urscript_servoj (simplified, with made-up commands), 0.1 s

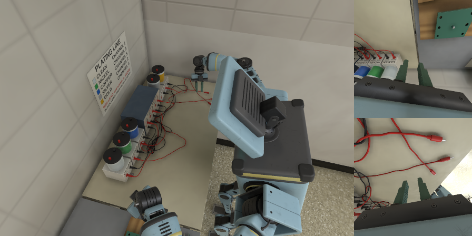R joints 105 76 -101 63 117 -92 -128, 402 -582 89, -16 40 -90, -93 -38 0, 26. L joints 129 67 -105 118 86 -68 33, 496 302 221, 40 -14 -90, 34 94 0, 26. Torso joints 469. Base. Camera 265 535 1109, 17 -62 -77, -96 -27 1
right: servoj([1.8292, 1.3203, -1.7664, 1.1001, 2.0352, -1.6014, -2.2287])
right: rq_move(195)
left: servoj([2.2437, 1.1665, -1.8281, 2.0513, 1.4929, -1.1909, 0.5678])
left: rq_move(195)
set_torso([0.469])
set_base([0.000, 0.000, 0.0000])

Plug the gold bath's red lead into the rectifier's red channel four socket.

right: servoj([1.8138, 1.3426, -1.7592, 1.1865, 1.9504, -1.6451, -2.4128])
set_base([0.000, 0.000, 0.0002])
